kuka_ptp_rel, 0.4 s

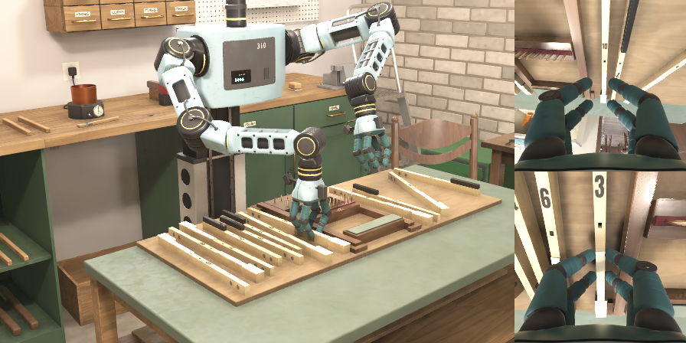R joints 51 19 -51 64 -133 92 119, 561 -165 40, 0 0 -100, -4 100 0, 11, tips 19 -13 131, 19 14 131, -19 14 131, -19 -13 132. L joints -66 145 48 112 -105 47 173, 506 132 140, 36 -9 -93, 0 100 -9, 21, tips 19 19 131, 19 -19 131, -19 -19 131, -19 19 131. Torso joints 767. Base. Camera 1696 -1213 652, -76 59 -29, 62 78 -2

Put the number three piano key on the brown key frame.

R: GRIP(0.0)
R: SET_thumb({thumb_x 0.0, thumb_y 21.8, thumb_z -12.4})
R: SET_index({index_x 0.0, index_y -31.0, index_z -23.0})
R: SET_middle({middle_x 0.0, middle_y -30.9, middle_z -22.9})
R: SET_ring({ring_x 0.0, ring_y 28.0, ring_z -22.7})
L: GRIP(21.3)
